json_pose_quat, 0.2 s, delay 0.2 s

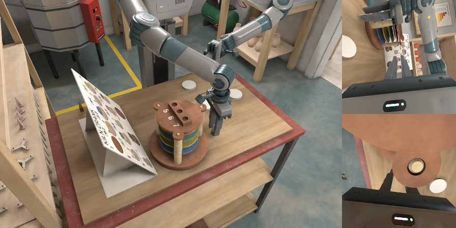R 786 -146 871, 0 0 -100, -99 16 0, 35. L 557 -105 1005, 40 -91 -6, 2 -5 100, 14. Base. Camera 1323 -612 1640, -64 32 -70, 45 89 -1
{"right": {"position": [0.786, -0.146, 0.871], "rotation": [0.001, -0.647, 0.762, 0.000], "gripper": 0.035}, "left": {"position": [0.557, -0.105, 1.005], "rotation": [0.672, 0.712, 0.150, 0.141], "gripper": 0.014}, "base": [0.000, 0.000, 0.000]}

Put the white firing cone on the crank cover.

{"right": {"position": [0.786, -0.147, 0.856], "gripper": 0.000}}
